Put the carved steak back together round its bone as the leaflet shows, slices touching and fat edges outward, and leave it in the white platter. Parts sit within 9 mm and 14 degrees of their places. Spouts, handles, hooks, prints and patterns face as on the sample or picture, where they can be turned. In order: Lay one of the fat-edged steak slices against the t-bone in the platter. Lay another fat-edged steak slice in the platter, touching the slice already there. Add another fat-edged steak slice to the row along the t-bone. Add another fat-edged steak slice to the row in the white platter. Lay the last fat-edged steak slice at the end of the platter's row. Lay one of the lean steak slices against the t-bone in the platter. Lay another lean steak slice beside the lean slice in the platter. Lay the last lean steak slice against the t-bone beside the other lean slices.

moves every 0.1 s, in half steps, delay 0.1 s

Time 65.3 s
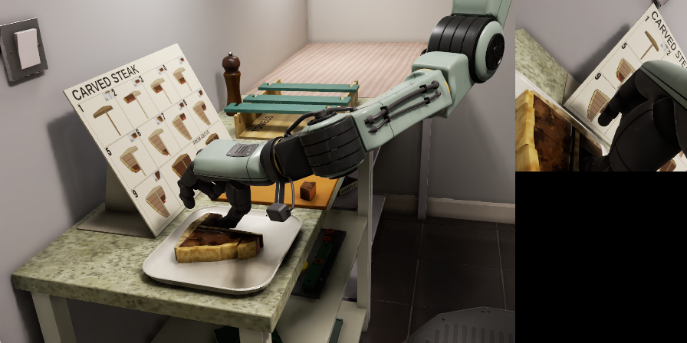C523 R472598443466586539418453533028t519524648i519589650m508552588r487548579e580546473

Rm500501501
R502496501
R508480494501500503500
R516462484502500505500
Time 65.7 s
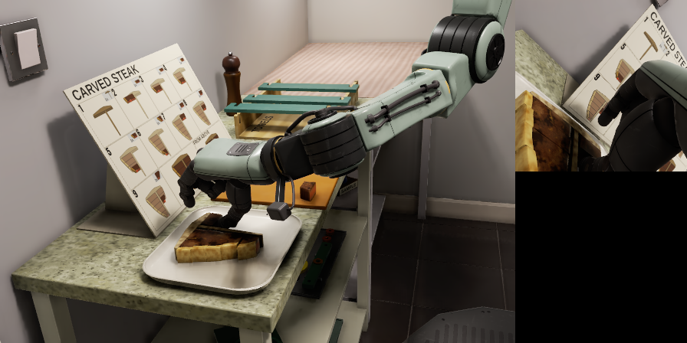C523 R473597442466586539419452533028t519523648i519589650m508552589r487548579e580546473

R525450464506500513500
R531446445510502520500
R540462425511502523500
R545488418511502523500
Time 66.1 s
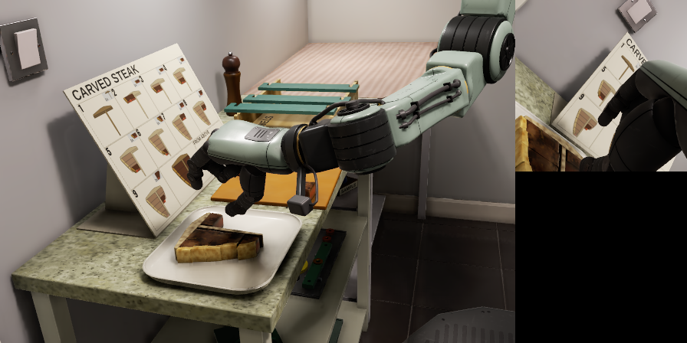C523 R478586433456579543425442531028t519524648i519589650m508552589r487548579e583546469

R535512436509502516500
R523524457507502511500
R517532470504500508500
R514534477502500505500
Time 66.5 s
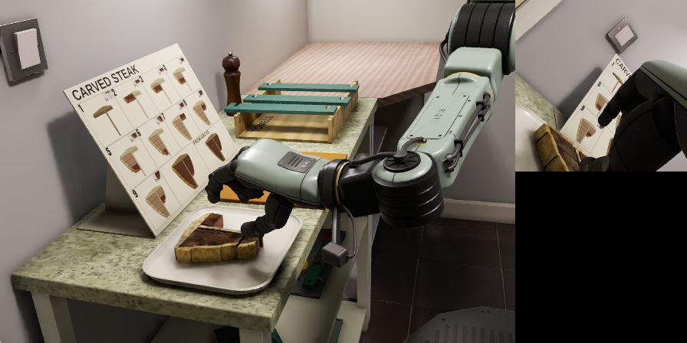C523 R485588421448570549433431527028t519523648i519589650m508552589r487548579e582539457

R509534486501500503500
R504532495
R499524504
R497514509
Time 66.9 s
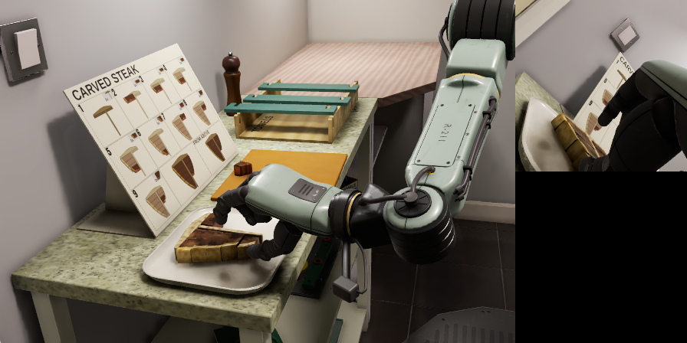C523 R487595418446568549435429526028t519523648i519589650m508552589r487548579e579532448

R495506515
R497502516
R499500510
R499500504
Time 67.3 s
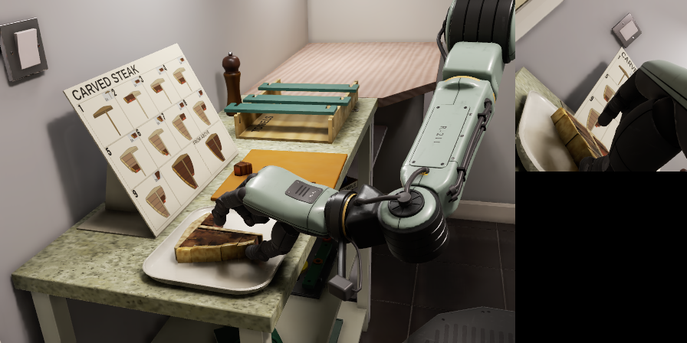C523 R486596421446569549434429527028t519523648i519589650m508552589r487548580e579533450

hold
hold
hold
R501496496
R503492492
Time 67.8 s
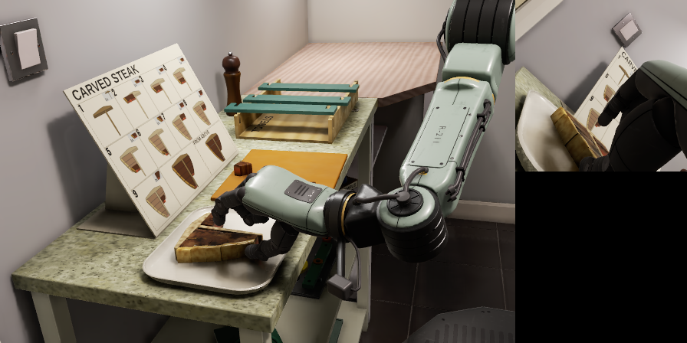C523 R486596421446569549434429527028t519523648i519589650m508552589r487548580e579534451

R503482491
R503472491
R503458491
R503448491
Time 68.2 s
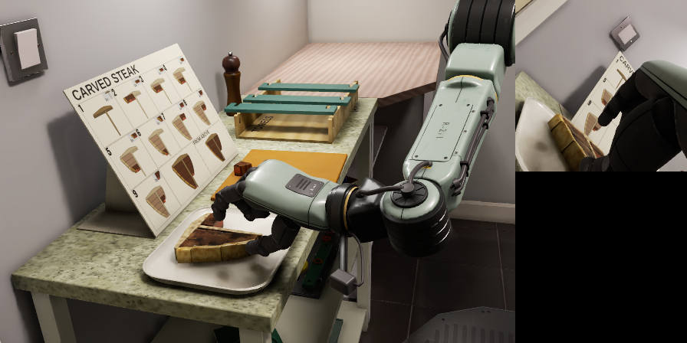C523 R486593419446569549434430527028t519523648i519589650m508552589r487548579e580535451

R503448492
R502458494
R501476496
hold
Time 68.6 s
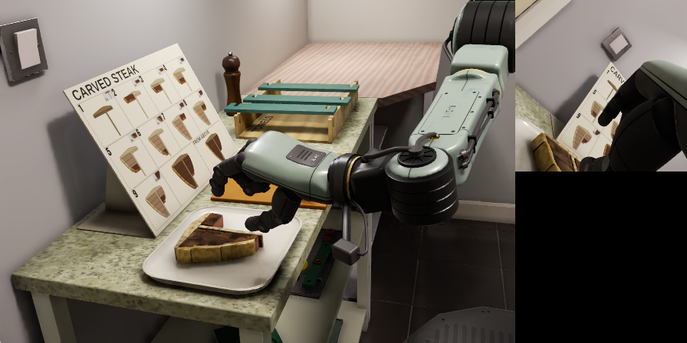C523 R487582417447569549434430527028t519523648i519589650m508552589r487548579e583538455

hold
hold
R509500518502506494500
R521500539505510487500
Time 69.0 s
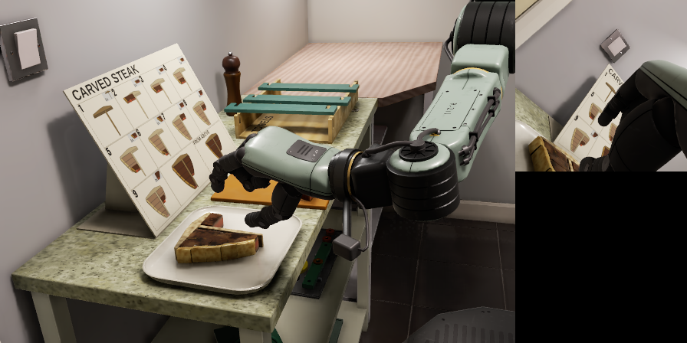C523 R487581417446569549434429527028t519523648i519589650m508552589r487548580e583539455

R527502556507512479500
R531502565509514473500
R531504565508514469500
R530506561508512469500
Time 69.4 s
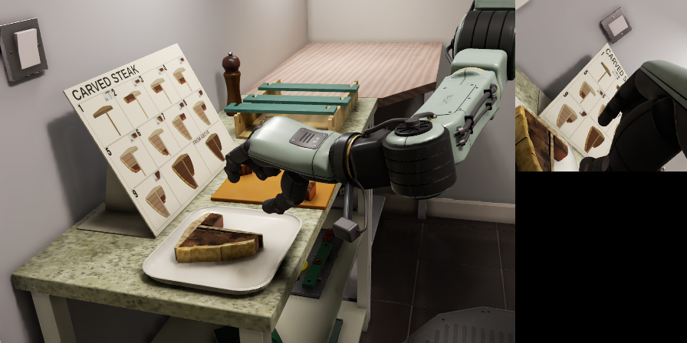C523 R493582428462573557427438530028t519523648i519589650m508552589r487548579e586543462

R530506561507510467500
R528506560505510466500
R526508560505508466500
R528510560503506465500
